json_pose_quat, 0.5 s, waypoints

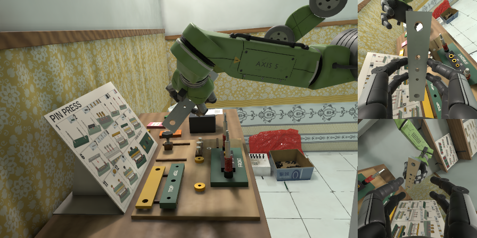R 457 -79 284, 0 100 1, 50 0 87, 55, tips 18 -35 147, 18 35 147, -18 35 147, -18 -35 146. L 464 66 249, 16 -82 -54, -79 22 -57, 34, tips 18 25 146, 18 -25 146, -18 -25 146, -18 25 146. Base. Camera 393 753 420, 14 -94 -31, -99 -12 -9
{"right": {"position": [0.457, -0.079, 0.284], "rotation": [0.184, -0.181, -0.681, -0.685], "gripper": 0.055, "thumb": [0.018, -0.035, 0.147], "index": [0.018, 0.035, 0.147], "middle": [-0.018, 0.035, 0.147], "ring": [-0.018, -0.035, 0.146]}, "left": {"position": [0.464, 0.066, 0.249], "rotation": [0.147, 0.426, -0.768, 0.455], "gripper": 0.034, "thumb": [0.018, 0.025, 0.146], "index": [0.018, -0.025, 0.146], "middle": [-0.018, -0.025, 0.146], "ring": [-0.018, 0.025, 0.146]}, "base": [0.000, 0.000, 0.000]}

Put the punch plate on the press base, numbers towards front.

{"right": {"position": [0.457, -0.080, 0.284]}, "left": {"position": [0.472, 0.042, 0.269], "rotation": [0.172, 0.291, -0.733, 0.591], "gripper": 0.019, "thumb": [0.018, 0.004, 0.138], "index": [0.018, 0.005, 0.135], "middle": [-0.018, 0.002, 0.135], "ring": [-0.018, -0.002, 0.136]}}
